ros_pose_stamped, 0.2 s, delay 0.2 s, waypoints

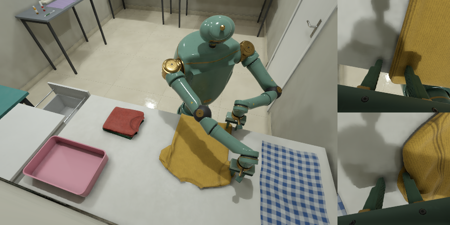R 662 -88 14, 4 -2 -100, -62 -79 -1, 35. L 391 56 14, -1 0 -100, -62 -78 0, 44. Base. Camera 850 -512 964, -60 19 -78, 34 94 -3
right_pose: {position: {x: 0.6623, y: -0.0884, z: 0.0141}, orientation: {x: 0.945, y: -0.325, z: 0.023, w: 0.004}}
right_gripper: {position: 0.0351}
left_pose: {position: {x: 0.3910, y: 0.0557, z: 0.0141}, orientation: {x: 0.944, y: -0.329, z: -0.004, w: 0.001}}
left_gripper: {position: 0.0444}
base: {forward: 0.0000, left: 0.0000, turn_left: 0.000}

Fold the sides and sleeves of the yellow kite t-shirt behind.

right_pose: {position: {x: 0.6579, y: -0.0940, z: 0.0124}, orientation: {x: 0.945, y: -0.326, z: 0.028, w: 0.003}}
right_gripper: {position: 0.0220}
left_pose: {position: {x: 0.3858, y: 0.0492, z: 0.0117}, orientation: {x: 0.943, y: -0.334, z: -0.003, w: -0.003}}
left_gripper: {position: 0.0268}
base: {forward: 0.0001, left: -0.0002, turn_left: 0.000}
